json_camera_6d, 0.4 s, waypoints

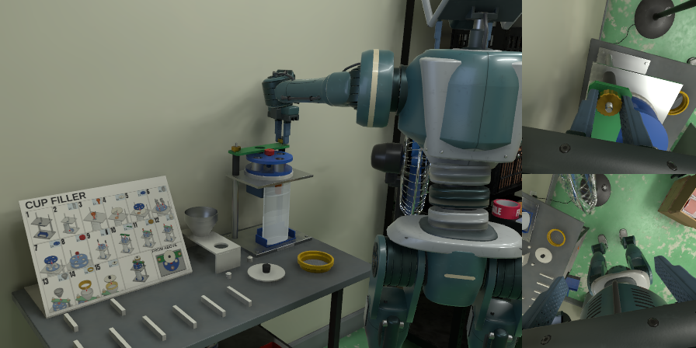R 533 -341 1369, -3 96 27, 98 8 -17, 110. L 74 -121 1790, -3 96 28, 65 23 -73, 28. Base. Camera 705, 3 -96 -27
{"right": {"position": [0.533, -0.341, 1.369], "rotation": [0.184, -0.264, 0.947, 0.983, 0.078, -0.169], "gripper": 0.110}, "left": {"position": [0.074, -0.121, 1.790], "rotation": [0.762, -0.159, 0.628, 0.647, 0.227, -0.728], "gripper": 0.028}, "base": [0.000, 0.000, 0.000]}

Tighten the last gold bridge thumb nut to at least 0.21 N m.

{"right": {"position": [0.533, -0.341, 1.369], "rotation": [0.184, -0.264, 0.947, 0.983, 0.078, -0.169], "gripper": 0.110}, "left": {"position": [0.074, -0.121, 1.790], "rotation": [0.988, 0.073, -0.138, -0.153, 0.270, -0.951], "gripper": 0.040}, "base": [0.000, 0.000, 0.000]}
